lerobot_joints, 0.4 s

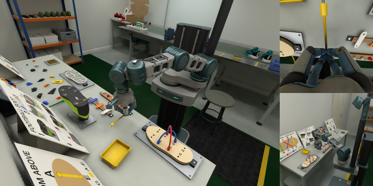R joints -92 113 64 41 47 84 69, 472 -73 77, -22 -1 -98, -71 -69 16, 5, tips 0 -13 158, 13 0 158, 0 11 157, -10 0 157. Torso joints 576. Base. Camera 942 287 609, -70 -43 -57, -56 82 7
{"j1.pos": -91.7, "j2.pos": 113.0, "j3.pos": 64.0, "j4.pos": 41.2, "j5.pos": 46.9, "j6.pos": 83.8, "j7.pos": 68.9, "grip.pos": 3, "thumb_x.pos": 0.0, "thumb_y.pos": -13.3, "thumb_z.pos": 157.9, "index_x.pos": 12.6, "index_y.pos": 0.0, "index_z.pos": 158.2, "middle_x.pos": 0.0, "middle_y.pos": 11.0, "middle_z.pos": 156.8, "ring_x.pos": -9.8, "ring_y.pos": 0.0, "ring_z.pos": 157.5, "t1.pos": 575.7, "forward.pos": 0.0, "left.pos": 0.0, "turn_left.pos": 0.0}

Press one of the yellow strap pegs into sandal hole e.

{"j1.pos": -93.2, "j2.pos": 104.8, "j3.pos": 68.7, "j4.pos": 33.0, "j5.pos": 49.1, "j6.pos": 87.2, "j7.pos": 75.7, "grip.pos": 0, "thumb_x.pos": 0.0, "thumb_y.pos": -7.2, "thumb_z.pos": 154.9, "index_x.pos": 3.9, "index_y.pos": 0.0, "index_z.pos": 153.7, "middle_x.pos": 0.0, "middle_y.pos": 4.0, "middle_z.pos": 153.9, "ring_x.pos": -2.2, "ring_y.pos": 0.0, "ring_z.pos": 153.8, "t1.pos": 575.7, "forward.pos": 0.0, "left.pos": 0.0, "turn_left.pos": 0.0}
